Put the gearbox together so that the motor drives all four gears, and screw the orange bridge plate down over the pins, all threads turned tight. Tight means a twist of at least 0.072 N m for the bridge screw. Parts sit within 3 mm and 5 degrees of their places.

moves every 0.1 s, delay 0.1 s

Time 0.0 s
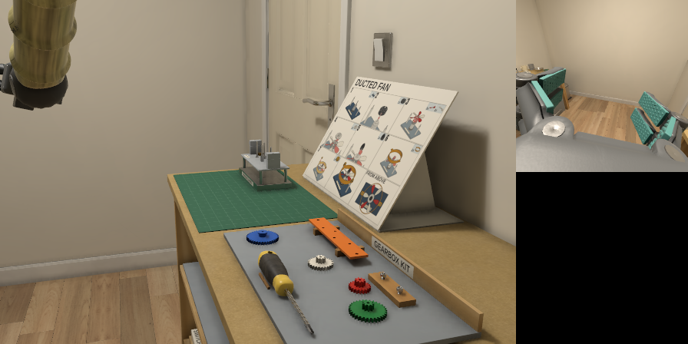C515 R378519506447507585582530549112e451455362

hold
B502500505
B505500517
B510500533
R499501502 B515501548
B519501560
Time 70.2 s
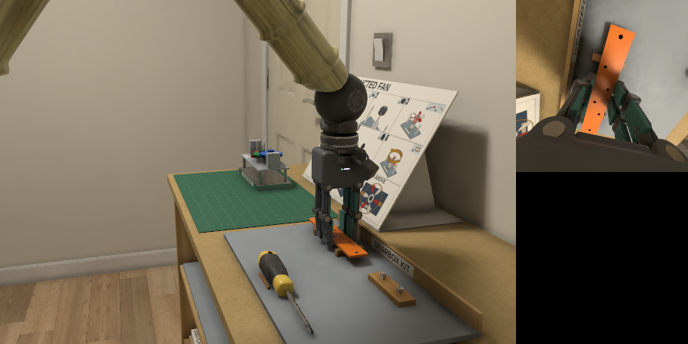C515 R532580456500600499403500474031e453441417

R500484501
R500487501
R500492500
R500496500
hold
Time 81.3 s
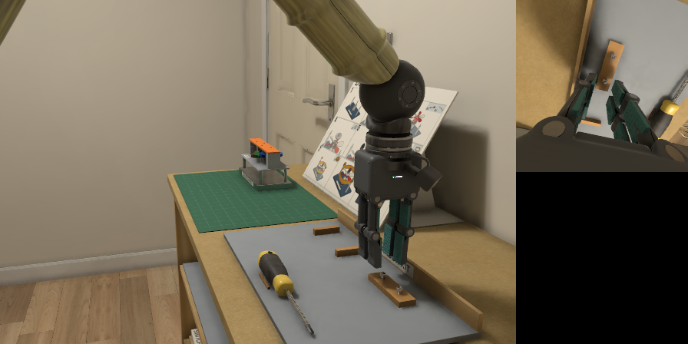C515 R543574420500600500404500474028e455439392

hold
R499505500500501500490
R499510500
R499514500
R498514500500501500500
R498510500
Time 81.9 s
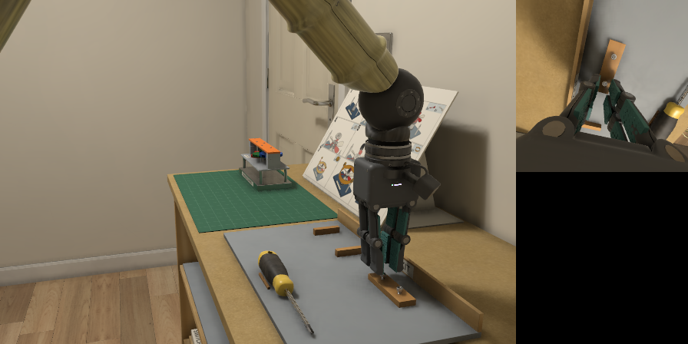C515 R543578420500600500403500475018e457440392

R499506500
hold
hold
R499500500
R499499500
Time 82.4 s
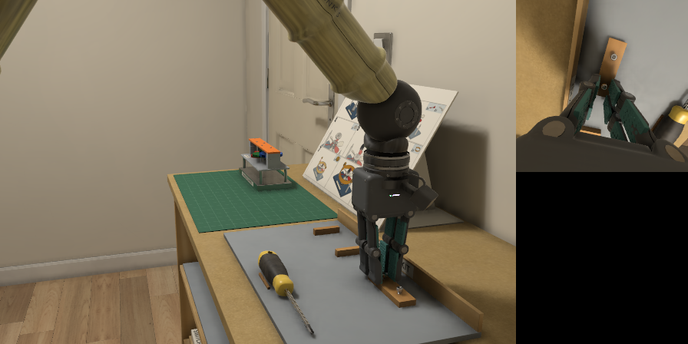C515 R543581420500600500403500476018e458441393

R499498500
R500497500
hold
hold
R499499500500500500482
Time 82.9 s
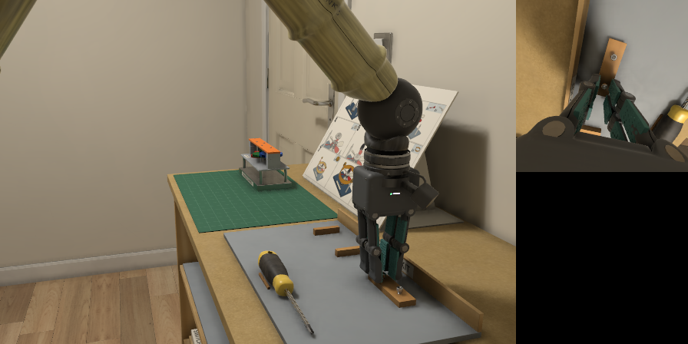C515 R543580420500600500403500476018e458441393

hold
hold
hold
R500499500
R500495500
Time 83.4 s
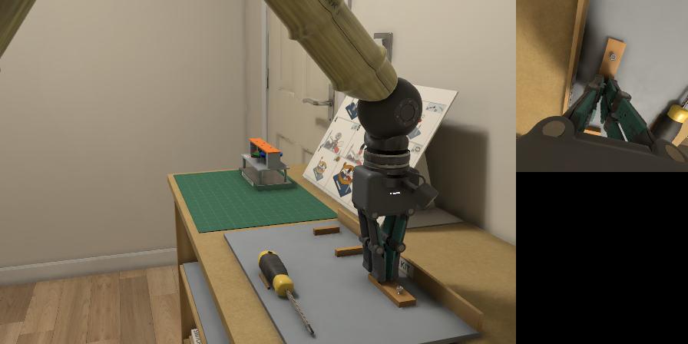C515 R543580420500600500403500476008e458441393

R499490500
R499485500
R499483500
R500486500e491495506
R500490500e493496511
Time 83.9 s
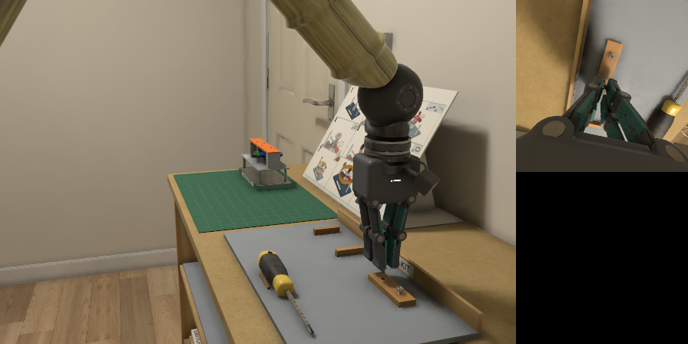C515 R542575420500600500403500476008e455439392

Re496498507
hold
hold
hold
R497496506499498499500
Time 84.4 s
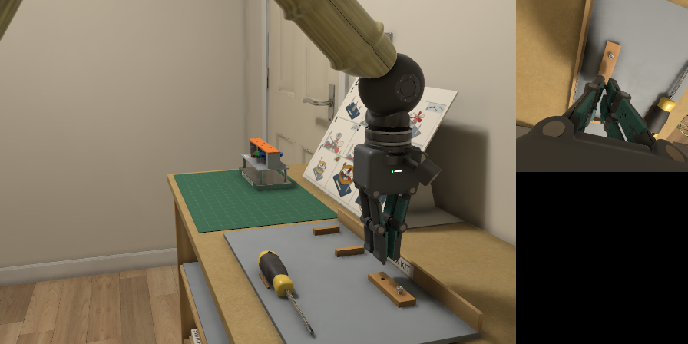C515 R543572420500600500403500476008e453438395

R495491514499496498500
R492486525498492494500
R488483535497488489500
R485482543496484484500
R484482549495481480500
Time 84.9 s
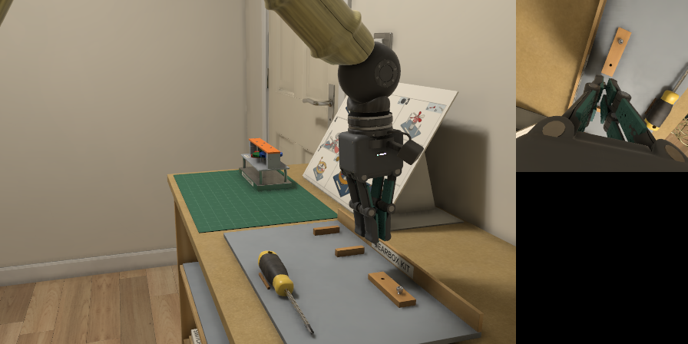C515 R540568430509600498407508464008e446434401

R483484551495480478500
R483485551495479479500
R483485551496479481500
R484486552497479483500
R483488552499478486500
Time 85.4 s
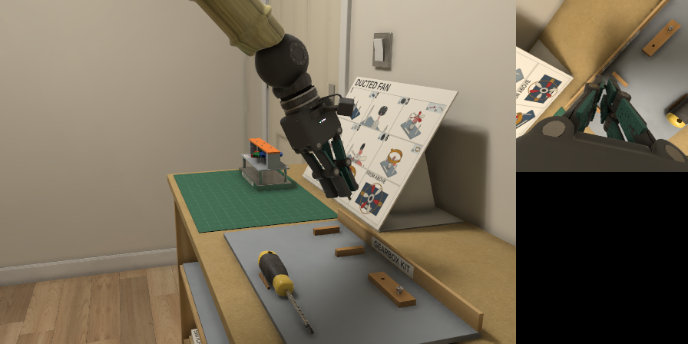C515 R531559457546589499435533432008e420427426

R483489552500477489500
R483490552502476493500
R483491553503476497500
R483493553504475500500
R482493552504474501500
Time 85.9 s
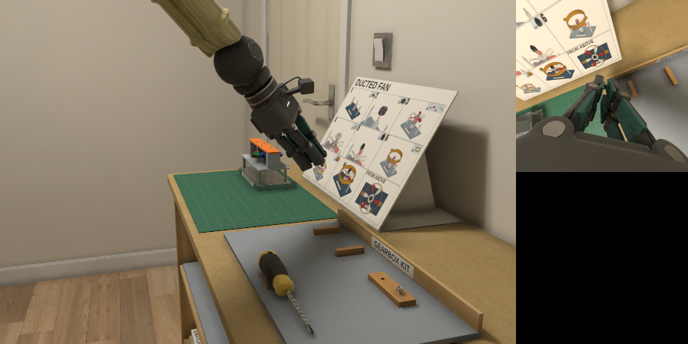C515 R522553485557579522475542413008e411426430

R482494552504474502500
R482494553503475502500
R483495554503475502500e560518463
R482496554502475502500
R482497553500475502500
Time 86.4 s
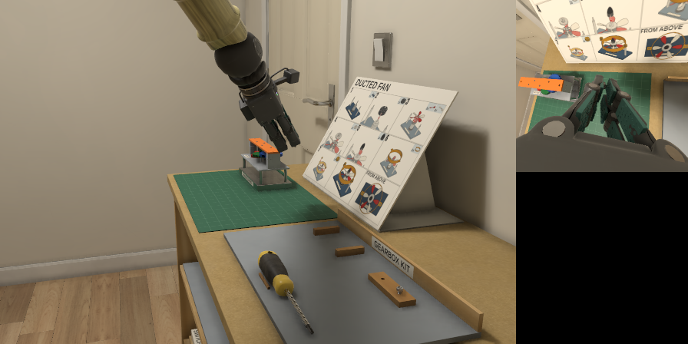C515 R512551514539579548516546412008e435429410

R483497552497476502500
R483499552492477503500
R483500551487477502500
R483502551483477501500
R483504551480478501500e516531560
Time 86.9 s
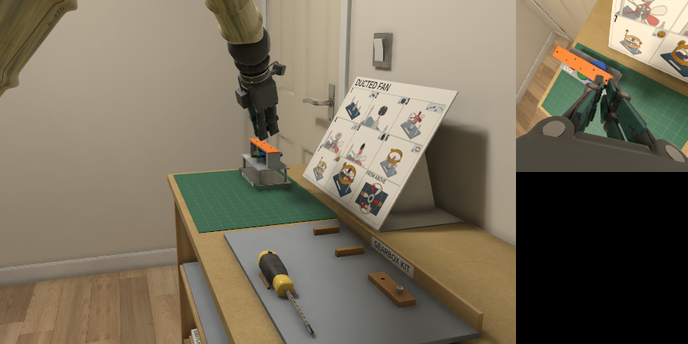C515 R502550543513586549551537422007e465448410

R483504550478479501500
R482504548478480501500
R484504542481483502500
R487505536485486502500
R490504529490489501500
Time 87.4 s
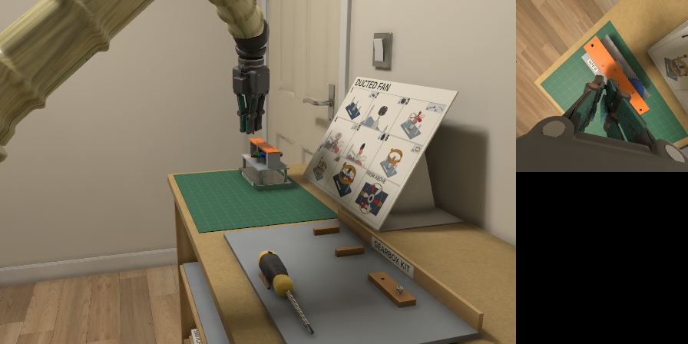C515 R493553569497599515578511438007e467465447

R491504524494492501500
R493503516497495501500
R497503509499497500500
R499501503
R500500499
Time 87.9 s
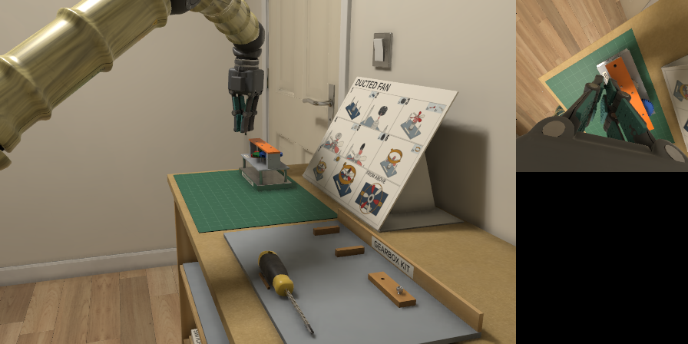C515 R489555580494600502586506449007e463475464

hold
hold
hold
hold
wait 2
R503501503
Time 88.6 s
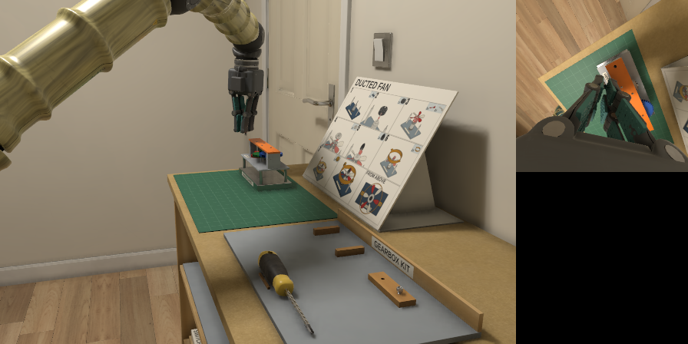C515 R489555580494600503586506449007e463474464

R506501506499500499500
R508503509
R509503510499500498500
R508502508
R506501506
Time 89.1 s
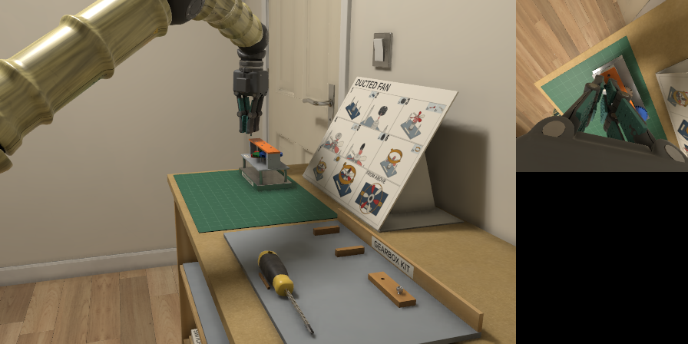C515 R493556584496600501586504449007e462478468

R504501504
R503500503
hold
hold
hold
hold
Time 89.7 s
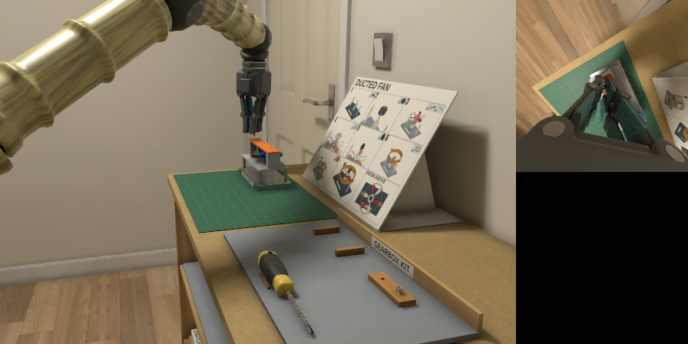C515 R495556585496600501586504449007e461481471

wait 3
R501502500499500499500
R501503500
R501504501
R500504500
R500504500
R500503500
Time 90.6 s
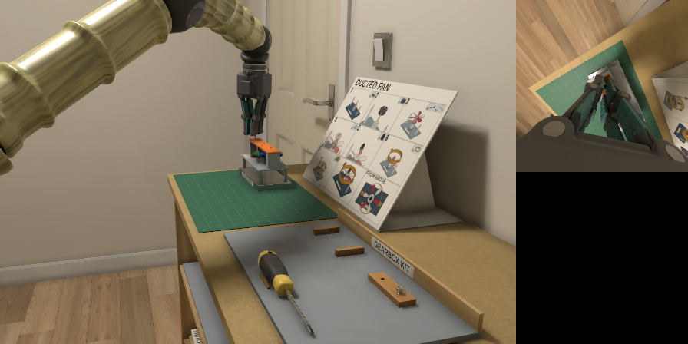C515 R495558585497600500586503449007e461482471

R500502500
hold
hold
hold
R499501500500500499500
R499503500500500498500
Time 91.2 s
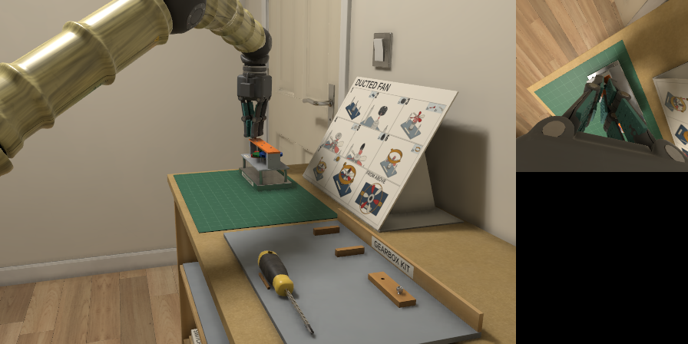C515 R495559585497600500586503449007e461482472

R499503500499500498500
R499503500499500498500
hold
hold
hold
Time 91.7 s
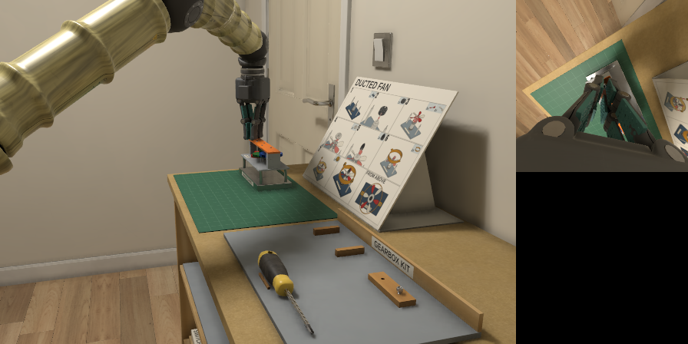C515 R495561585500600500586500449007e460481472

R500500500
R500501500
hold
hold
R499501501500517500500
R498501502500535500500
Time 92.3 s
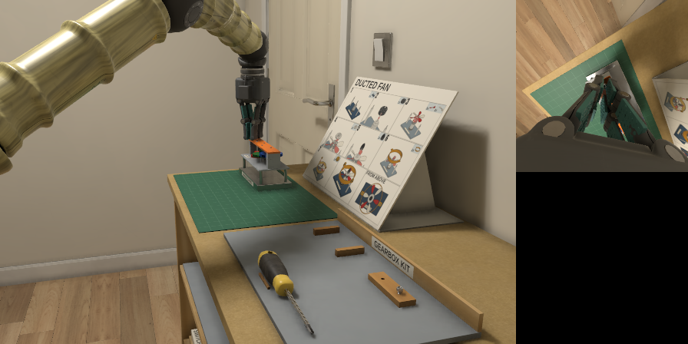C515 R495561585500600500586500449007e460481472

R498501503500547500500
R498501504500553500500
R499501504500556500500
R500501504500556500500
R501501504499556500500
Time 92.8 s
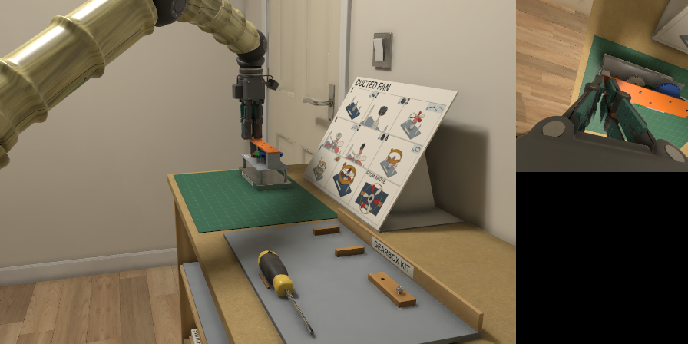C515 R494561587500600500518500402007e453478477

R502501504499557500500
R503501504500557500500
R503502503500557500500
R504502502500557500500
R505502501499557500500
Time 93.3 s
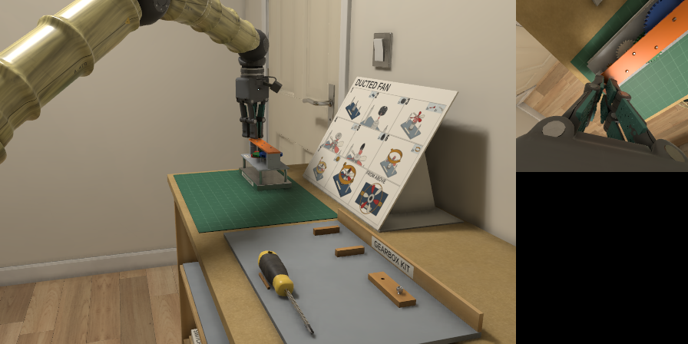C515 R495561590499600500423499436008e444478483

R505502500499557500500
R505502499500557500500
R505502498500556500500
R505502497499556500500
R505502496499557500500
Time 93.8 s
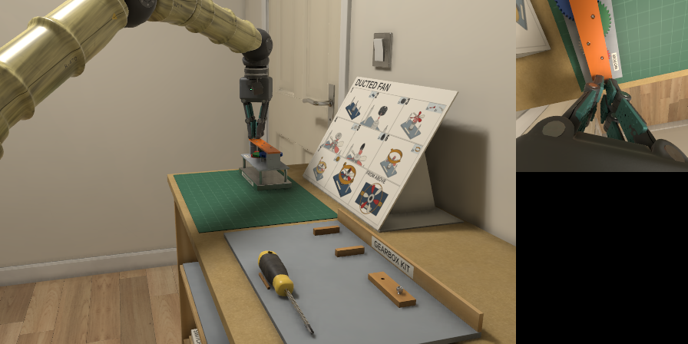C515 R497561590499600501407499536008e437479488

R504502496499557500500
R503502495499556500500
R502502494499557500500
R501502494499557499500
R500503494499556500500
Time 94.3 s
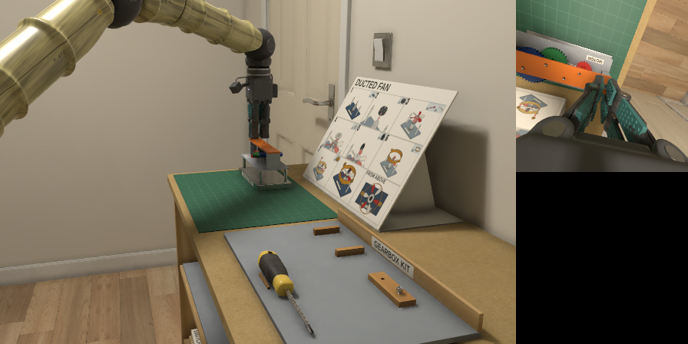C515 R499561588499600501486499599008e429479492

R499503494499556500500
R499503495499557500500
R498503495499557500500
R497503496499557500500
R497503497499557500500
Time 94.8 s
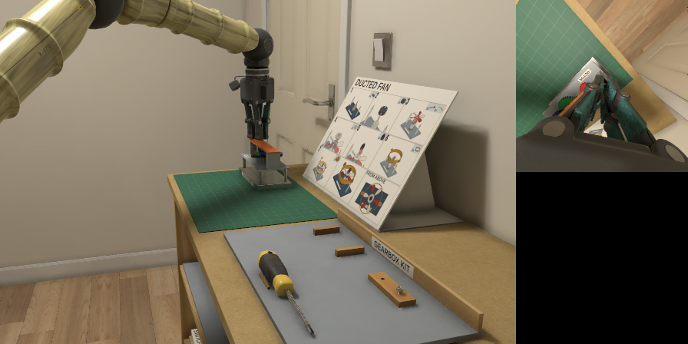C515 R498561586500600501579499561008e420479496

R497503498499557500500
R497503499499556500500
R497503499499553500500
R498503500499542500500
R499503500499529500500e492510507
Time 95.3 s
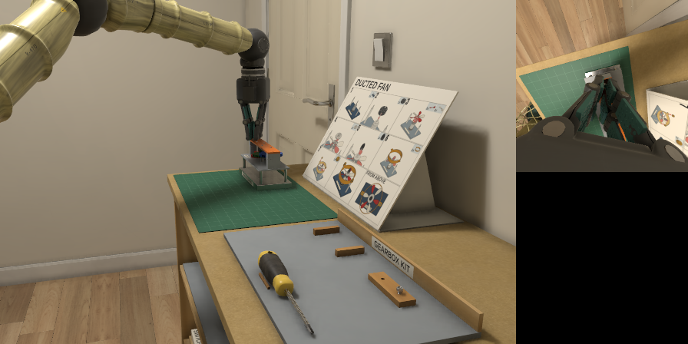C515 R495561585501600500593500463007e411483501

R501503499499516500500
hold
hold
R502503498500500500510
R502503498500500500507
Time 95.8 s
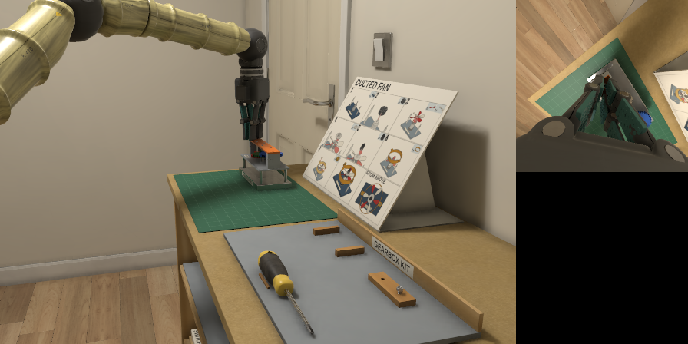C515 R495561586501600500579499439007e408485503

hold
hold
R500503500499498500500
R501500500499485500500
R502498500500468500500
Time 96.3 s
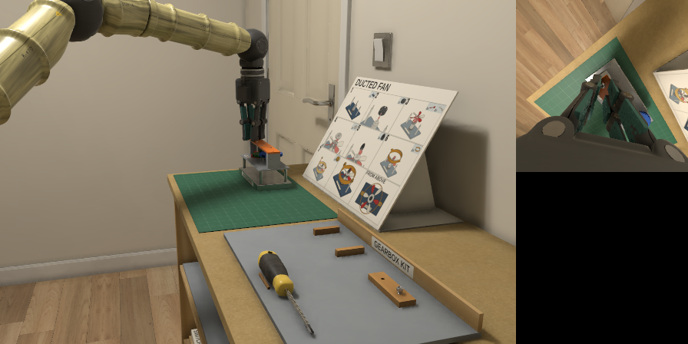C515 R495561585501600500579499439015e408485503

R503498500500455500500
R503498500500448500500
R504499500500445500500
R504499500500445500500
R504499501500445500500e515495492
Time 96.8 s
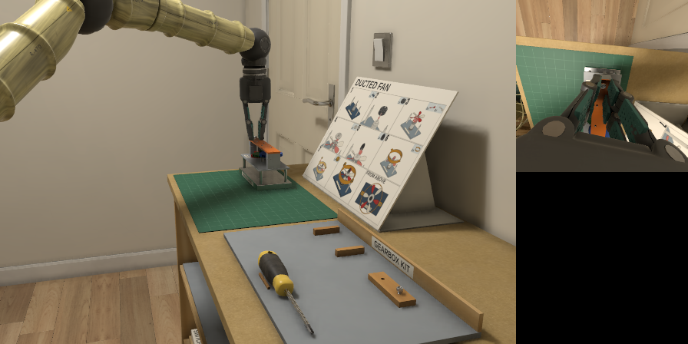C515 R497561585501600500599499516015e415481499

R503499503500443500500
R503500504500442500500
R503500504500442500500
R501499504500443500500
R500499505500443500500
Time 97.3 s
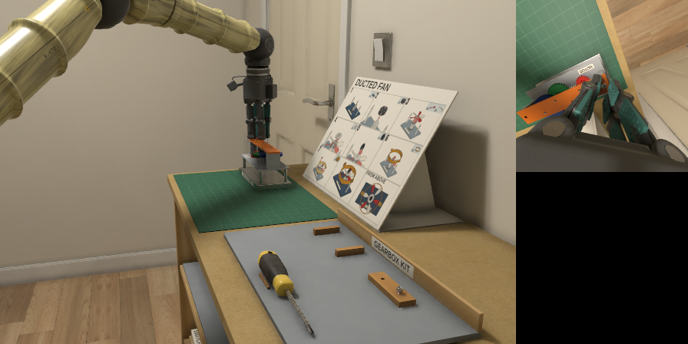C515 R499561587500600500534500594015e425479494

R499499505500442500500
R498500504500442500500
R497500504501443500500
R496500504501443500500
R496499503500442500500
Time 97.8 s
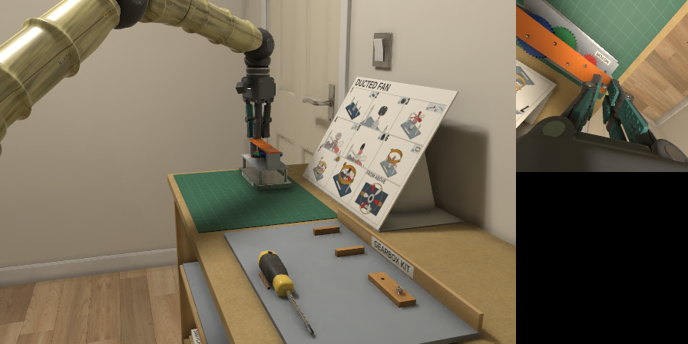C515 R498560589500600500433500575015e434479490

R495500502500442500500
R495500500500443500500
R495500499500443500500
R495499498500442500500
R495500498500442500500
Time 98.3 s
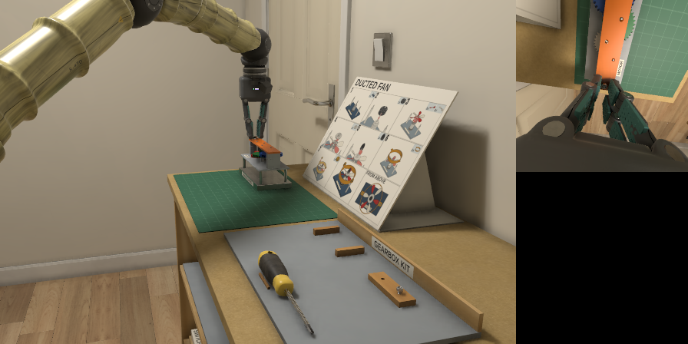C515 R496560590499600500403499477015e442479485

R496499497500442500500
R497500496500442500500
R498500495500443500500
R499500495500443500500
R499499496500442500500
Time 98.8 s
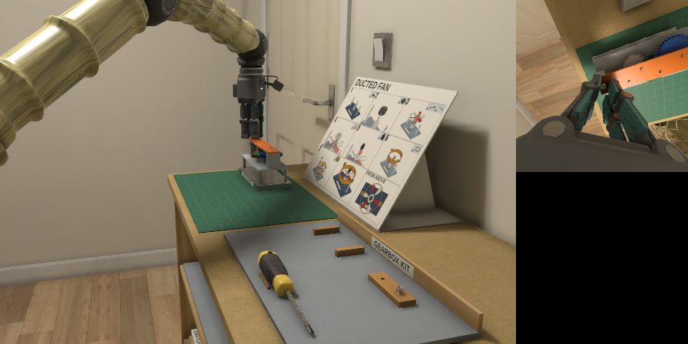C515 R494561588500600499475499403015e450479479

R500500496500442500500
R502501496500444500500
R503501496500445500500
R503501497500453500500
R502501498500466500500
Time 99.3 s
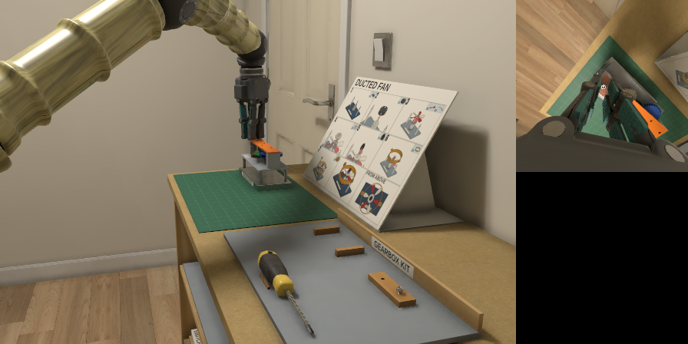C515 R495561586501600499572499431015e459481473

R501501499500480500500
hold
R499501500
hold
R500501500
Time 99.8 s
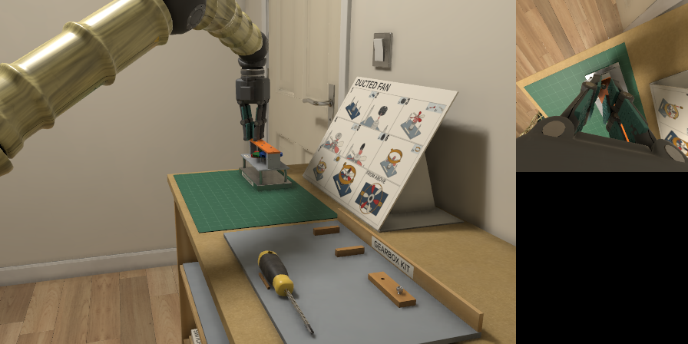C515 R495561585501600500591499459015e461482472

hold
hold
R500500500500500500500
R500499500500500500493
R500499500500500500485
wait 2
R500499500500503500500
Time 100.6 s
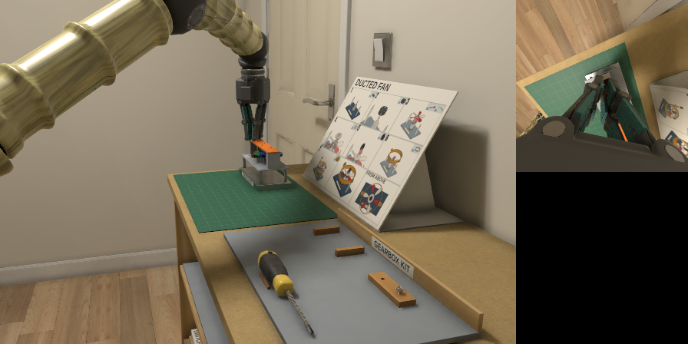C515 R495561585501600500591499459008e462482472

R499499501500517500500
R498500502500532500500
R497500503500545500500
R497500504500553500500
R498500504500557500500
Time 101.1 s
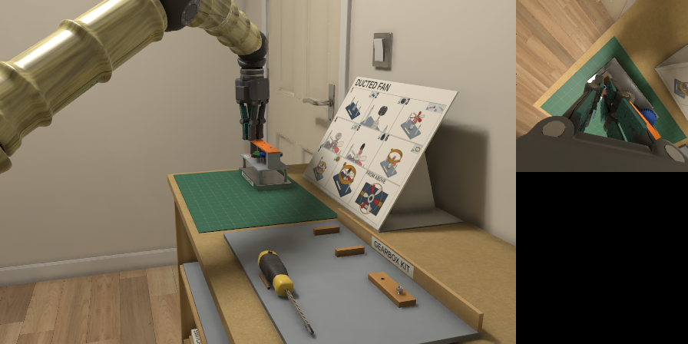C515 R495561586500600500566500425007e458481474

R498500505500557500500
R500500505500557500500
R500500505500557500500
R502500504500557500500
R502500504500556500500
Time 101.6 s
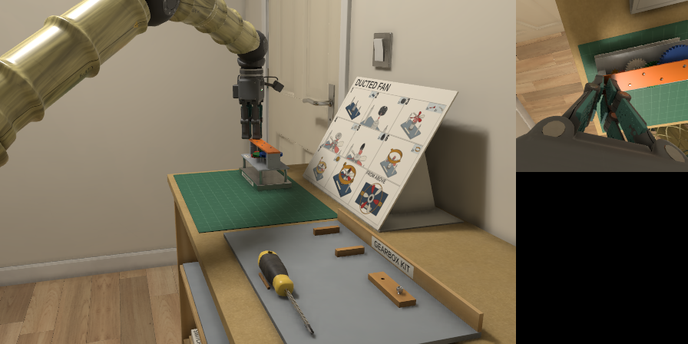C515 R494561588499600499467499406007e449478480

R503500503500556500500
R504500502500557500500
R504500501500557500500
R504500501499556500500
R504500500499556500500
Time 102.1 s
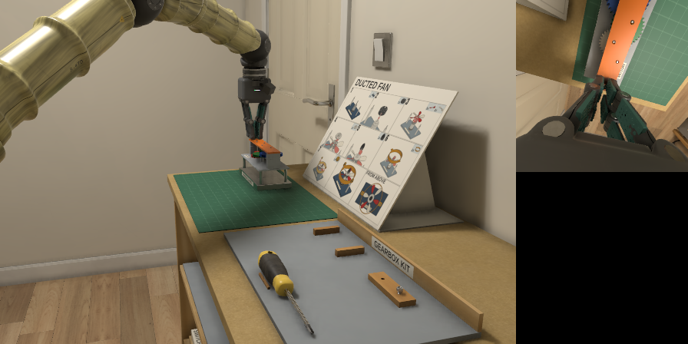C515 R496561590499600501401499483007e441479486

R504500499500557500500
R504500498500557500500
R504500497500556500500
R503500496499557500500
R502500496499557500500
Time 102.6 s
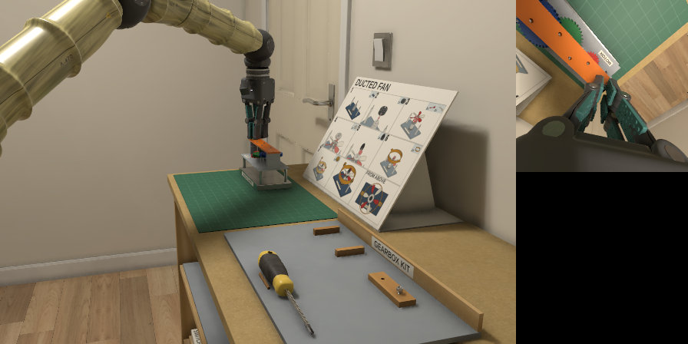C515 R498561589499600501437499577007e434479490

R501500495500557500500
R500500495500556499500
R499500495499556500500
R498500496499557500500
R497500496499557500500
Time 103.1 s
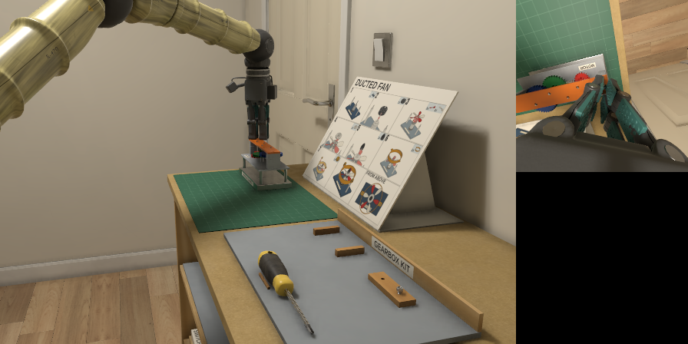C515 R499561587500600501536499593007e425479494

R497500497500557500500
R496500497500557500500e480506511
R496500498500556500500e480508511
R496500499500556500500e482508510
R496500500500553500500e485508509
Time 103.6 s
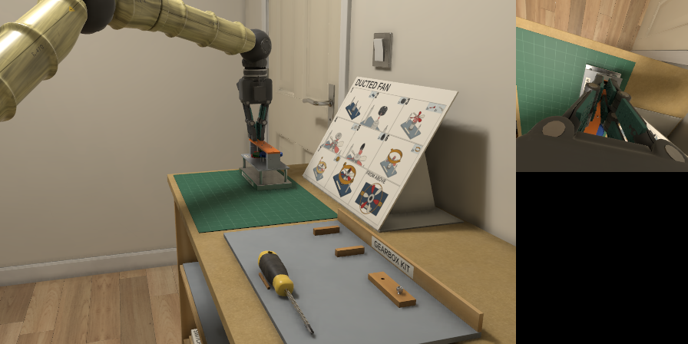C515 R497561585500600500599500514007e414482499

R497500500500542500500e488507507
R498500500500529500500
R499500500500516500500
R500500500500506499500
hold
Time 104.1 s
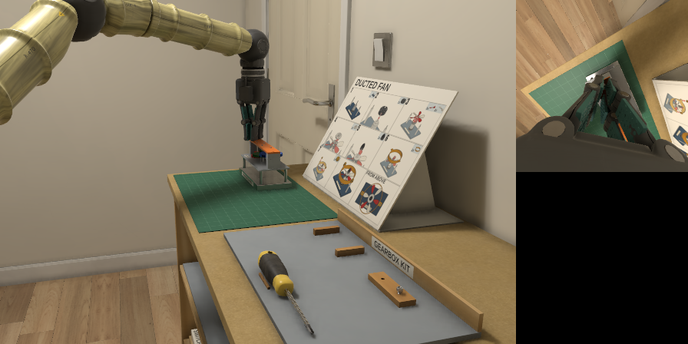C515 R495561586500600500586500449008e410485503

R500500499
hold
R500500499500500500510
R500500499500500500507
hold
hold
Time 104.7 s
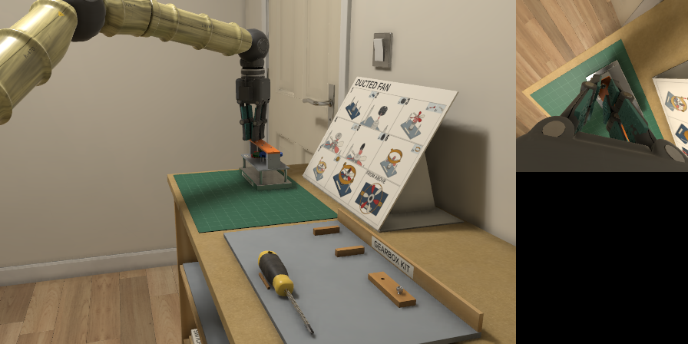C515 R495561585500600500585500448015e409485503

R500500500500498500500
R501500500500485500500
R502499499500469499500
R503499499500456499500
R504499500500447500500
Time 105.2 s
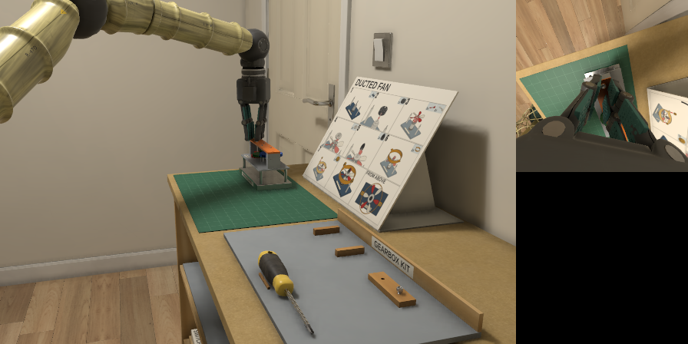C515 R496561585501600500597499477015e411483502

R505499501500444500500
R505499501500444500500
R503498502500444500500
R503498503500443500500
R502499504500443500500
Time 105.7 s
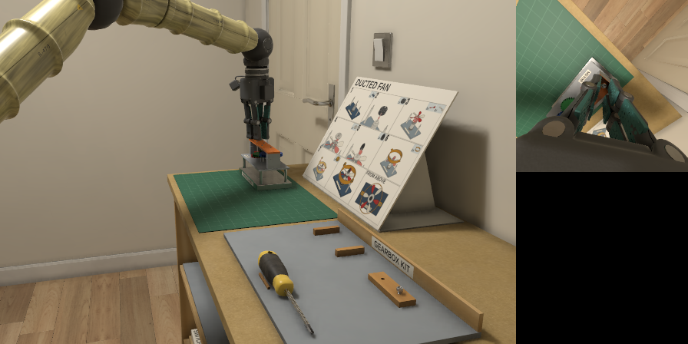C515 R498560586500600500569499572015e420479496

R502500504500444500500e515500494
R500500505500444500500
R499500505500444500500
R499500504500444500500
R498500504500443500500
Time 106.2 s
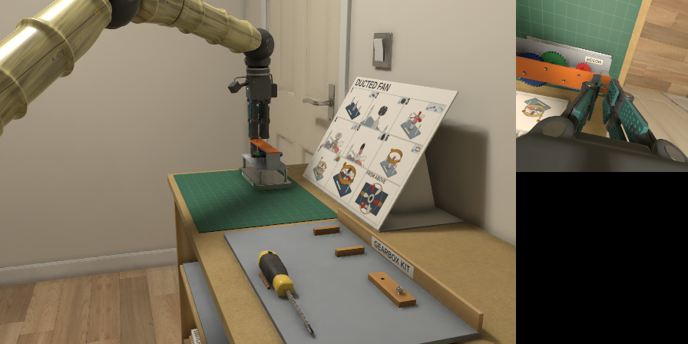C515 R499561588500600500471500596015e429479492

R497499504500443500500
R496499503500444500500
R495500502501444500500
R495500501501444500500
R495499500500443500500
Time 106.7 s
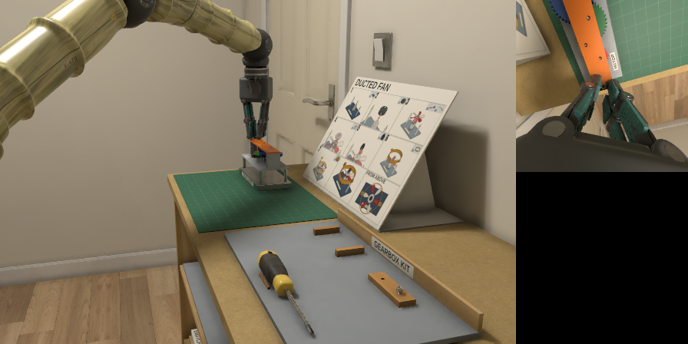C515 R497561590499600500403499522015e437479488

R495499500500443500500
R495500499500444500500
R496500497500444500500
R497499496500444500500
R497500496500444500500
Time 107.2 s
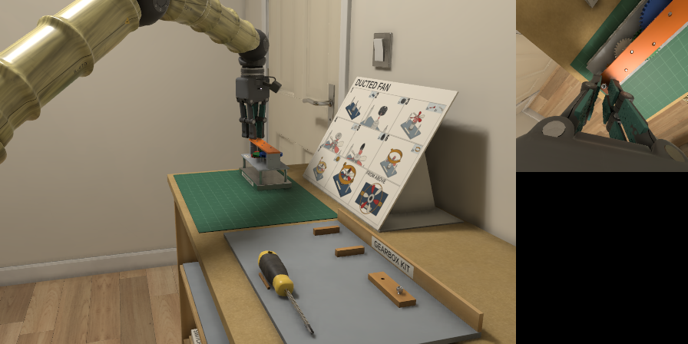C515 R495561589499600499433499426015e445478483

R498500496500444500500
R499500496500444500500
R500500495500443500500
R501500495500443500500
R502500496500444500500
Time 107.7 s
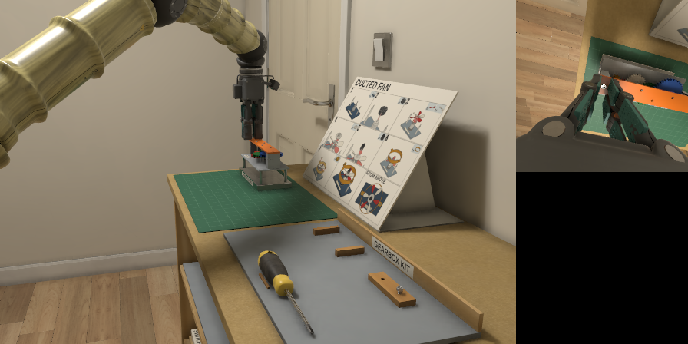C515 R494561587500600499531499405015e453479477

R502501496500445500500
R502501497500456500500
R501501499500471500500
R501500500500485500500
hold
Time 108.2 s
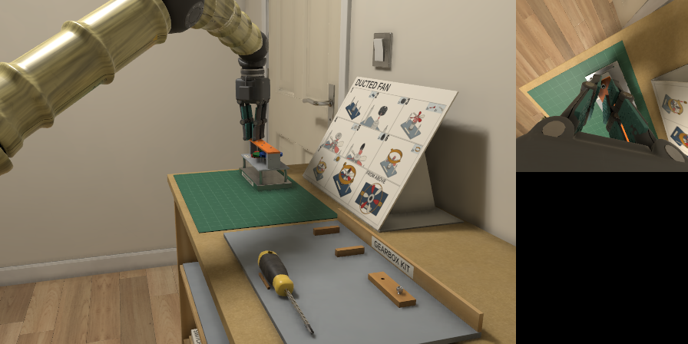C515 R495561585501600499589499455015e461482472

hold
R499500500500500500500
hold
R499499500500500500485
hold
hold
